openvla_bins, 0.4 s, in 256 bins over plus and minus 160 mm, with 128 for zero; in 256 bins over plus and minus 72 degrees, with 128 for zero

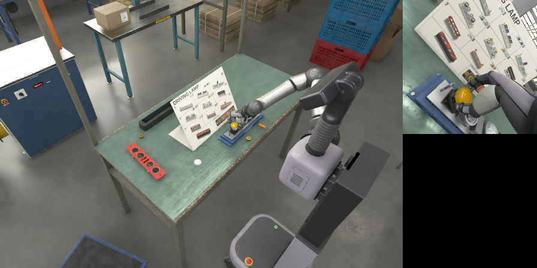R 181 -52 1444, -1 67 74, -74 -50 45, 32, tips 13 16 105, 20 60 105, 6 61 105, -9 36 47. Base. Camera 1915, 1 -68 -74

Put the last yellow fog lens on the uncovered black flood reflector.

128 130 130 128 128 128 53 128 128 128 128 128 128 128 128 128 128 128 128 128 128 128
